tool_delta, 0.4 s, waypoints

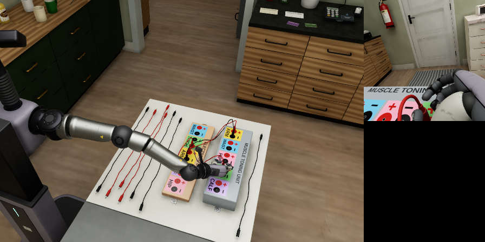R 191 1075 854, 37 47 80, 91 0 -42, 9, tips 15 24 91, 15 55 92, 5 36 62, -8 34 55. Base. Camera 1185, 0 69 72, 100 -1 0

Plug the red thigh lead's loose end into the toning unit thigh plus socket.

R502500502500500500493t500504500i501493501m500500500r500500500
